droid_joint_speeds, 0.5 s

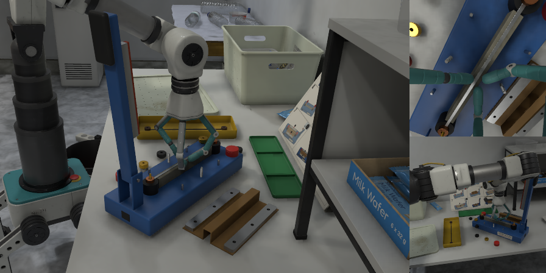R joints 79 114 -106 111 85 -59 63, 222 -683 755, 2 1 -100, 41 -91 0, 15, tips 0 -13 167, 12 8 168, -12 7 168. Torso joints 315. Base. Camera -184 -1440 1282, 46 76 -45, 87 -50 4

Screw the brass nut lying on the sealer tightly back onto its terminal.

[-0.03, 0.02, 0.17, 0.13, -0.03, -0.19, -0.06, 0.91, 0.000, 0.000, 0.000, 0.000, 0.000, 0.000, 0.000, 0.000, 0.000, 0.000, 0.000, 0.000, 0.000]
